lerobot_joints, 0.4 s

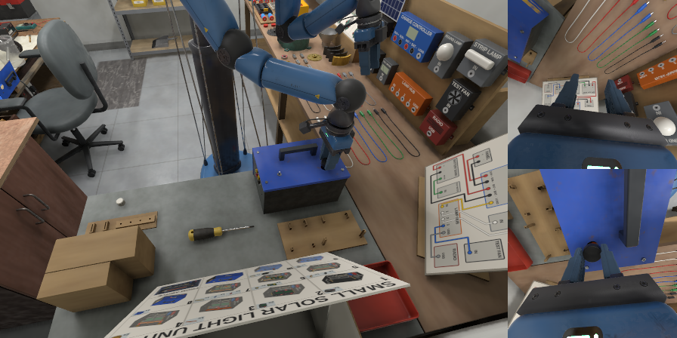R joints -22 33 58 0 -91 -44, 590 -10 173, 0 0 -100, -91 41 0, 32. L joints 10 -1 131 0 -109 0, 456 282 316, 37 6 -93, -17 99 0, 50. Torso joints 845. Base. Camera 871 -472 726, -53 37 -76, 58 82 -1
{"right_j1.pos": -21.9, "right_j2.pos": 33.5, "right_j3.pos": 57.7, "right_j4.pos": 0.0, "right_j5.pos": -91.1, "right_j6.pos": -44.2, "right_grip.pos": 34, "left_j1.pos": 10.0, "left_j2.pos": -0.8, "left_j3.pos": 131.2, "left_j4.pos": 0.0, "left_j5.pos": -108.5, "left_j6.pos": -0.1, "left_grip.pos": 53, "t1.pos": 845.0, "forward.pos": 0.0, "left.pos": 0.0, "turn_left.pos": 0.0}

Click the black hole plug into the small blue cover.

{"right_j1.pos": -21.8, "right_j2.pos": 33.4, "right_j3.pos": 56.1, "right_j4.pos": 0.0, "right_j5.pos": -89.5, "right_j6.pos": -43.7, "right_grip.pos": 23, "left_j1.pos": 10.0, "left_j2.pos": -0.8, "left_j3.pos": 131.2, "left_j4.pos": 0.0, "left_j5.pos": -108.5, "left_j6.pos": -0.1, "left_grip.pos": 53, "t1.pos": 845.0, "forward.pos": 0.1, "left.pos": 0.0, "turn_left.pos": 0.0}
